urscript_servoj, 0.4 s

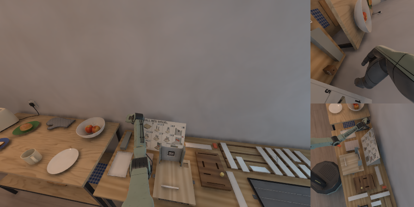R joints 21 43 61 21 -57 -79, 858 -237 226, 41 -46 -79, 74 67 0, 33, tips 20 20 149, 20 92 150, 8 52 90, -14 48 80. Torso joints 733. Base. Head -30 33. Camera 107 -44 933, 73 -41 -55, -50 -87 0
servoj([0.3580, 0.7459, 1.0669, 0.3734, -0.9998, -1.3851])
rq_move(181)
set_thumb([0.020, 0.020, 0.149])
set_index([0.020, 0.092, 0.150])
set_middle([0.008, 0.052, 0.090])
set_ring([-0.014, 0.048, 0.080])
set_torso([0.733])
set_base([0.000, 0.000, 0.0000])
set_head([-0.5184, 0.5782])

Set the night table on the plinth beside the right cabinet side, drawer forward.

servoj([0.3583, 0.7460, 1.0629, 0.3747, -0.9961, -1.3873])
rq_move(182)
set_middle([0.007, 0.052, 0.089])
set_torso([0.690])
set_base([0.000, 0.000, 0.0002])
